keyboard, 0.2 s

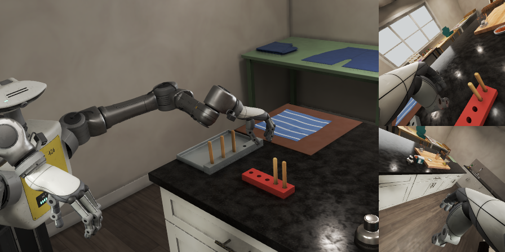R -303 544 784, 0 100 0, 94 0 -35, 71, tips 11 7 134, 25 95 136, 6 95 135, -11 96 131. L 187 704 1424, 19 98 4, -95 19 -24, 25, tips 15 -30 134, 25 -71 135, 7 -71 135, -11 -72 132. Base. Camera 1791, -4 40 91, 99 11 0

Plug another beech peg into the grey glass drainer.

R> s1 L> d18 f3 s38 q6
